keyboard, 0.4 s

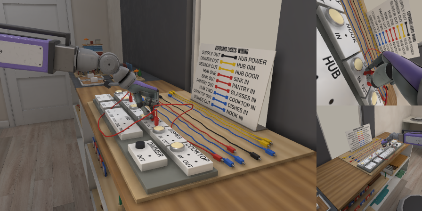R -29 300 834, 26 91 -32, 79 -1 61, 0, tips 10 44 120, 21 62 123, 6 33 71, -8 29 65, -17 31 57. Base. Camera 1212, 0 30 95, 100 1 0

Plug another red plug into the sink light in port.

> a2 s3
